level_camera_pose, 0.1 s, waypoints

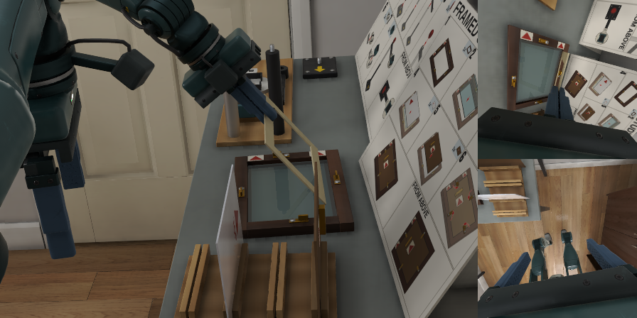R -190 362 612, 0 100 0, 11 0 -99, 110. L -3 485 1044, 61 80 -3, 80 -61 0, 1. Base. Camera 1415, -4 47 88, 100 9 0
R452590403500600500511500401110 L499621511561580497580439500001 B500500500

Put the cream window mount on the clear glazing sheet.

L501624511564577497577436502000
